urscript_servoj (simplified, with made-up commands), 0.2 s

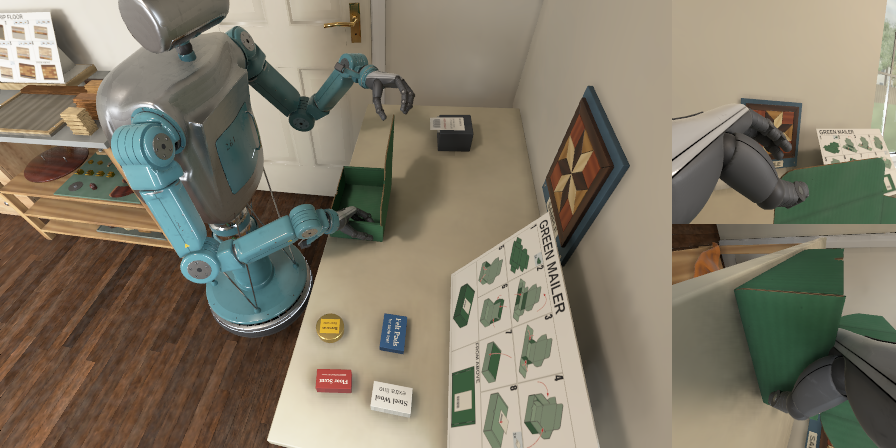R joints 17 17 -22 108 36 -51 -81, 534 -103 766, 74 -3 -67, 5 100 0, 5, tips 13 37 123, 21 56 124, 4 58 125. L joints 35 13 -4 117 52 -62 29, 570 103 1034, 26 -82 -50, -90 -1 -44, 42, tips 15 -18 124, 21 -75 125, 4 -75 125. Torso joints 240. Base. Camera 665 -751 1561, -22 63 -74, 97 23 -10
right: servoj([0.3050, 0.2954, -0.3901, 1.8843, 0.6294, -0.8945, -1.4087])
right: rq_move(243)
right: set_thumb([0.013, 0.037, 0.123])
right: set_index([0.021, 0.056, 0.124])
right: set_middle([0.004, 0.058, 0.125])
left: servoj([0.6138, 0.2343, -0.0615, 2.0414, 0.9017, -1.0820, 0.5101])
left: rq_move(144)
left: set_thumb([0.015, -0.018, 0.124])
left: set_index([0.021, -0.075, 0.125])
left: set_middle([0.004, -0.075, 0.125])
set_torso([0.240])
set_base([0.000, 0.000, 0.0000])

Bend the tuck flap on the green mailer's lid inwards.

right: servoj([0.2948, 0.2992, -0.3981, 1.8599, 0.6363, -0.8528, -1.4405])
right: rq_move(255)
right: set_thumb([0.017, 0.053, 0.118])
right: set_index([0.020, 0.048, 0.121])
right: set_middle([0.004, 0.054, 0.123])
left: servoj([0.5670, 0.2253, -0.1175, 2.0250, 0.8745, -0.9811, 0.4759])
left: rq_move(145)
left: set_middle([0.004, -0.074, 0.125])
set_base([0.000, 0.000, 0.0002])
